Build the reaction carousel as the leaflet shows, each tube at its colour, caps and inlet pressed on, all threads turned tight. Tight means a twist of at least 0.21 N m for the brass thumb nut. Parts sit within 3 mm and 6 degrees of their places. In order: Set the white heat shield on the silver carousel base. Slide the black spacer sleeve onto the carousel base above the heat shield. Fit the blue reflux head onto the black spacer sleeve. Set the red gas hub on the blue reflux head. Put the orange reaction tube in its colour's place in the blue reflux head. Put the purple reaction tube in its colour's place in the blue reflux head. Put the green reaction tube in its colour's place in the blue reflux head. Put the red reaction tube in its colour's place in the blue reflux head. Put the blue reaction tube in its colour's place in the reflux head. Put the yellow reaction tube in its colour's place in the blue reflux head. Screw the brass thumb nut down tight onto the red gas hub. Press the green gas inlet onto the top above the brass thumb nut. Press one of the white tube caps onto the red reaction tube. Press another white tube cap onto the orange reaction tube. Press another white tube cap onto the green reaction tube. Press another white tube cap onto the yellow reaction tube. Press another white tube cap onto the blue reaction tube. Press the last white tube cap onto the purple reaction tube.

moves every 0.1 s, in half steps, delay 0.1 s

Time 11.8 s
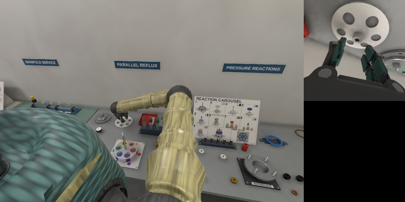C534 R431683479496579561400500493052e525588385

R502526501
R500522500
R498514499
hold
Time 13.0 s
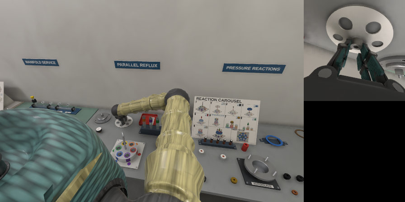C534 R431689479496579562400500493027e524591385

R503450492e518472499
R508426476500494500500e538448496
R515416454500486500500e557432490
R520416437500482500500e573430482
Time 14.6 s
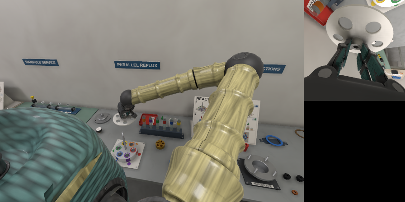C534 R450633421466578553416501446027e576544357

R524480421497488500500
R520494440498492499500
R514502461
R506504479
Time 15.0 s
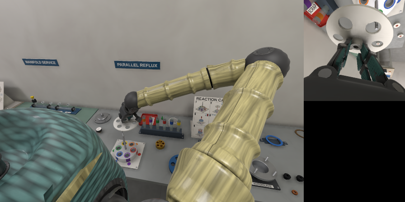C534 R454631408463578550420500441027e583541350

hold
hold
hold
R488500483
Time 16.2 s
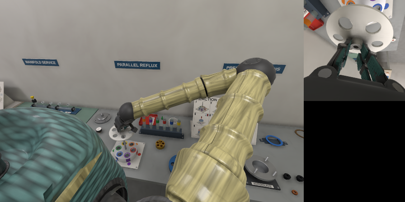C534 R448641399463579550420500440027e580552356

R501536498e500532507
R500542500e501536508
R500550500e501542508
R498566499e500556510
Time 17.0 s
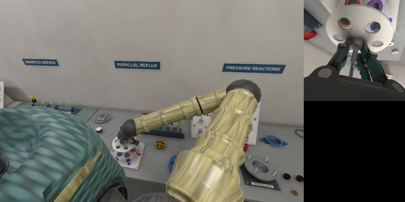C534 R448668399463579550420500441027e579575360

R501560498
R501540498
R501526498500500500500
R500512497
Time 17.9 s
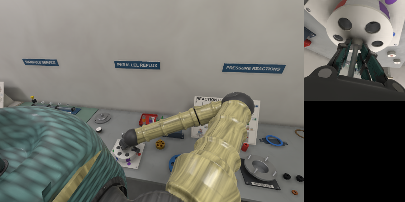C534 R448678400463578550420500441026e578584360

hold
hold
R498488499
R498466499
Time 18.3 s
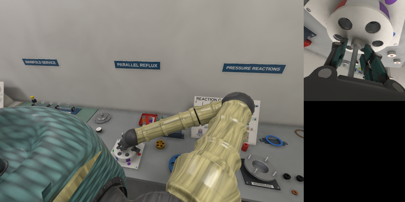C534 R448678400463578550420500441044e579583360

R500438500
R500414500
R499398502
R499392502
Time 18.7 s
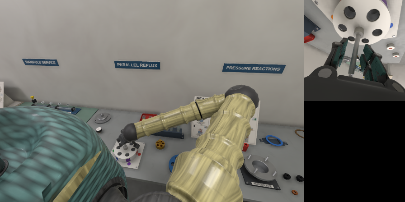C534 R448663399463578550420500441044e580569359

R503394500
R507396500
R528410496500496500500
R562432491500492500500
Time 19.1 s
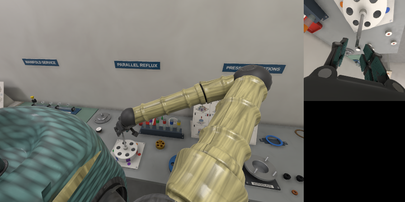C534 R449641399463578550420500440044e583549353

R589456484499488502500
R600478480499486502500
R601494476500484500503e577472390
R600504473498482499500e568474389
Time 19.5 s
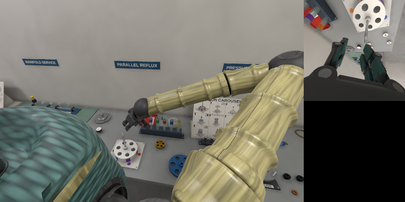C534 R468633395458578546426500433044e599540331

R600510470498482499500
R601516468498482499500
R598524466498482499500
R595530466498482499500e534480411
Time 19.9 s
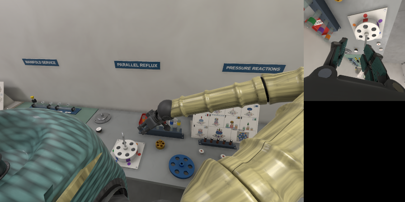C534 R490635388453578540435500424047e610534309

R594534465498482499500e535496414
R592538464498484499500e538520413
R588540463498484499500e544552408
R586544462498482499500e546576402
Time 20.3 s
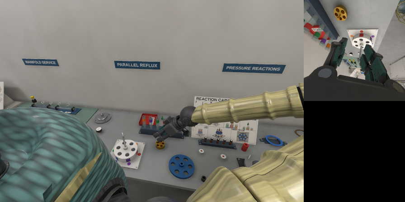C534 R510642381448578534445500416047e619539289

R587548460498482499500e542582401
R586550459500482497500e533580402
R582550457501482498500e522568411
R580552457500480500500e516560419
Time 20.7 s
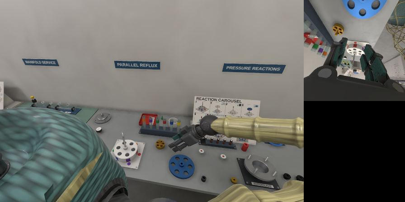C534 R529653372444579527457500410047e626557267

R580554457498482499500e509554432
R578556456500482497500e505548436
R578556456501482498500e502536444
R576558455500482500500e500532453
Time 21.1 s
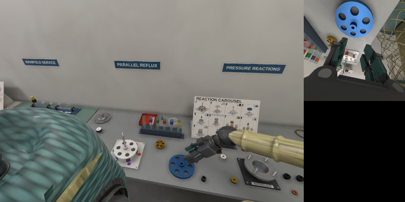C534 R546664362441579519470500405047e627567252

R571554458498484499500
R563550462500490497500
R551540468500494497500
R536528475
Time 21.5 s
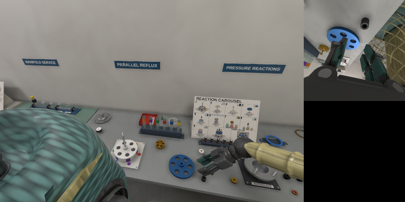C534 R561676353440579513479500402047e627572244

R521516486
R508506496
hold
hold
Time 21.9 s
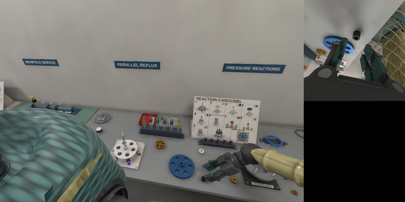C534 R565679350440579513480500402047e627573242

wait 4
R497498500
hold
hold
hold
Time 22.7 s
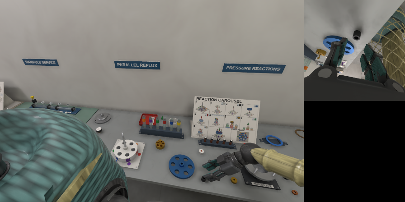C534 R565678351440579513480500402047e627573243

R485516504
R472530507
R472536507
R484534505
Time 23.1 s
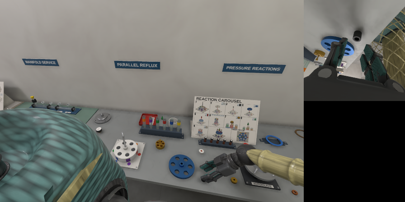C534 R561684352440579512480500402047e627572249

R493534500
R497532500
R497520500
hold
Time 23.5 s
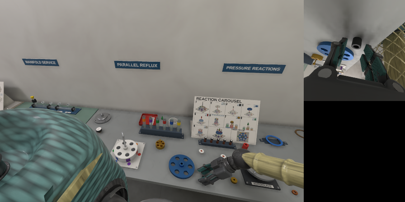C534 R560690352440579512480500402047e628572254

R498500499
R500500500500500500462
R500500500
hold
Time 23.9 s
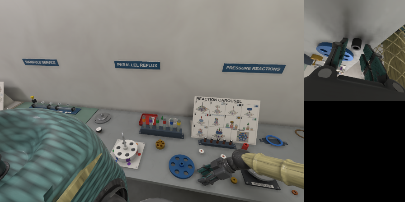C534 R560690352440579512480500402023e628572255

hold
hold
hold
R496474502
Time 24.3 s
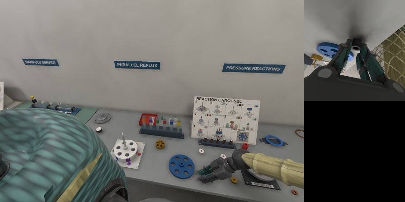C534 R560690352440579512480500402022e628572254

R490448503500498500500
R466430512500496500500e500488487
R442426524500492500500
R423432532500488500500
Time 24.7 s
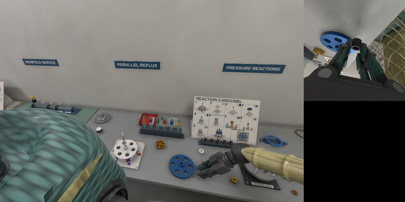C534 R554677354440579511483500402022e627569253

R412438537500488500500
R408444536499488502500
R408448536499486502500e489464594
R407450538500486500500e484464598
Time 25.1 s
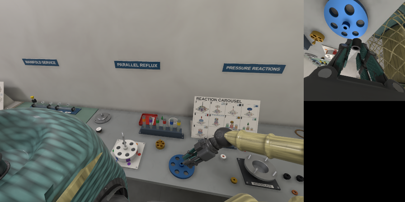C534 R537666361439579505491500400022e627563266

R406452539502486501500e480464597
R407452538502486501500e475464596
R407452538502486501500e470466597
R404454538500486500500e464466601
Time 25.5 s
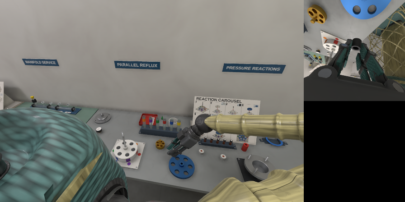C534 R515654371439579498503500400022e621552293

R404456538499488502500
R406456539500488503500
R406458539502486501500
R404460538500486500500
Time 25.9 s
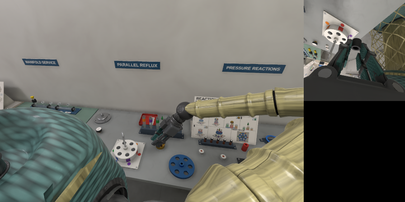C534 R494645379440579492513500401022e611545315

R403462540500486500500
R401464538502486501500e440488587
R400466540502488501500e436494585
R400472540500488503500
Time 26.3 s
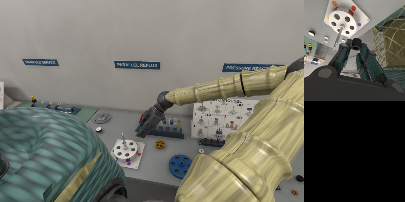C534 R473637388441579485524500403022e597541335

R402478541500488503500
R408486539500490500500
R419494532500494500500
R439500524
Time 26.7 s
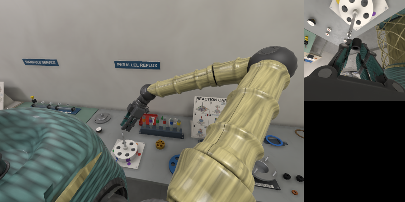C534 R453634396442579480531499405022e581540351

R461504516502500501500
R481502508
hold
hold
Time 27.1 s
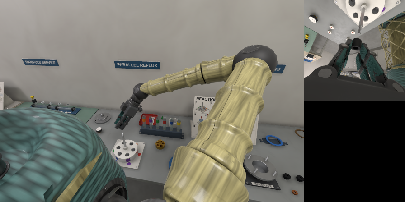C534 R447634398442579481531500405022e577540355

hold
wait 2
R501500498
hold
hold
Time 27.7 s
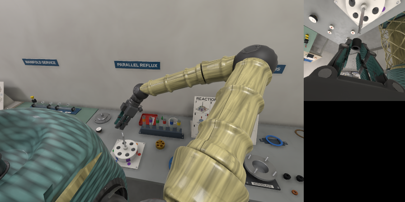C534 R448634398442579481531500405022e577540355

hold
R500514500
R498528499
R498534499e501526508
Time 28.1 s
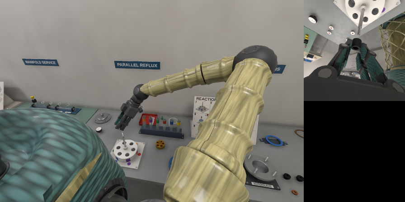C534 R448637398442579481532500405022e577542356

R500532500e498524509
R500530500
R498530499
R498536499
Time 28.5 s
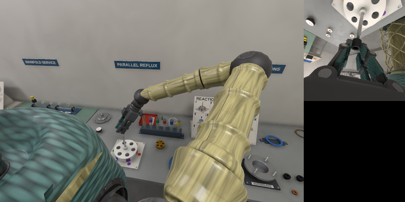C534 R448644398442579481531500405022e576546358

R500544500
R502554501
R501564498
R500574500
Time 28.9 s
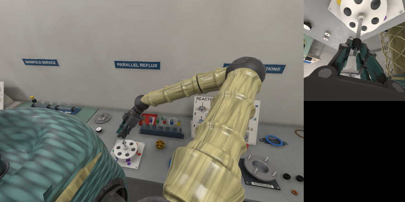C534 R448654398442579480531500405022e575550360

R502576501e491548516
R500568500
R500552500
R500536500
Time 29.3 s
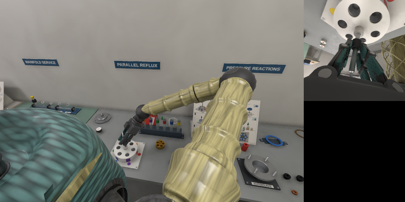C534 R448669398442579481531500405022e573560363

R500526500
hold
hold
R500500500
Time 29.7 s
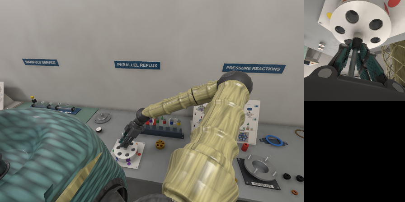C534 R448673398442579481531500405022e572564364

hold
R500500500500500500518
hold
hold
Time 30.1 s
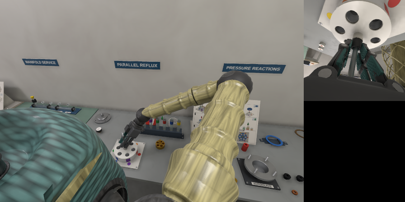C534 R448674398442579481531500405040e572564364

hold
R500496500
R500476500
R500450500
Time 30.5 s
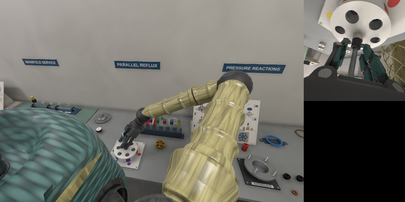C534 R448672398442579481531500405040e573562364

R498422499
R498404499e516446479
R499392502
R503392500
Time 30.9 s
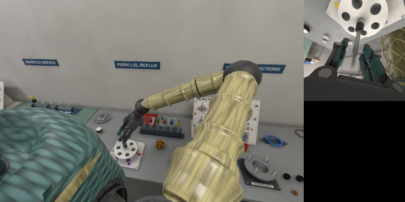C534 R448652398442579481531500405040e575550360

R520402493500496497500
R544416488502490494500
R573448480504482488500e538460453
R596482472506476482510e539470452
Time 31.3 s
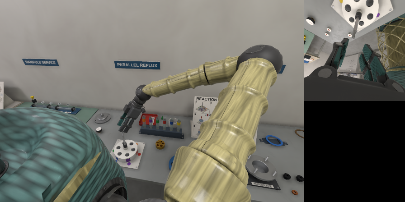C534 R457635395447582479538501407040e581538351

R603510470507474480500e536476455
R603526470510472480500e533480460
R600538470510472480500e529484464
R597546470513472480500e525488466
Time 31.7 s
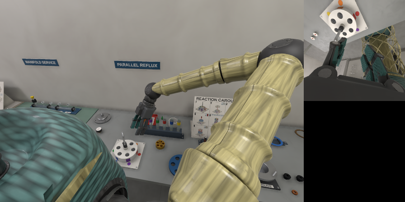C534 R479639389464590477555501416050e589534341

R596552472513472480500e524492468
R596554472514472481500e523494470
R593556472514472481500e522494471
R592560471515472484500e523500470
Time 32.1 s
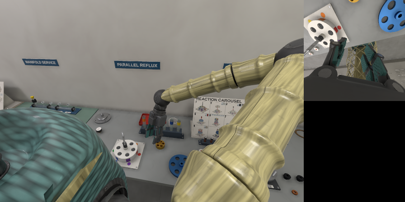C534 R499650383480596482570501429050e595533334

R590564473516472485500e527506468
R589564474518474483500e526504469
R588562473519474484500e524508468
R586562475518474486500e532514461
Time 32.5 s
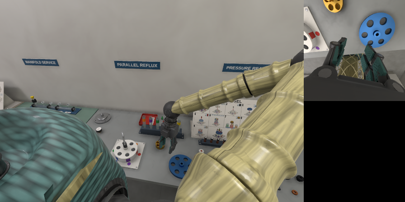C534 R518663377494599492583501444050e601534326

R579556474516478489500e532520461
R570548477510484493500e530520463
R552536484506490495500e520516473
R533524490e514512481
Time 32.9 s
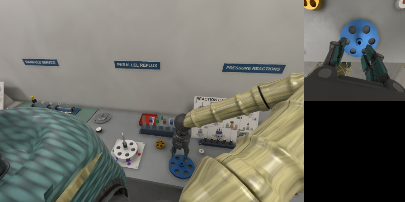C534 R533673373499600500589500455050e607538318

R516510495
R504502498
hold
hold
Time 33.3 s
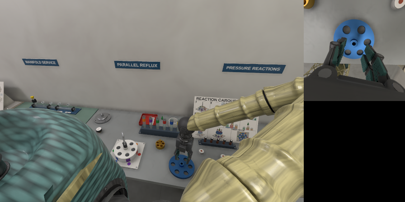C534 R535675372500600500589500455050e608539317

R499518502
R497536500
R497544500
R499544502e497530520
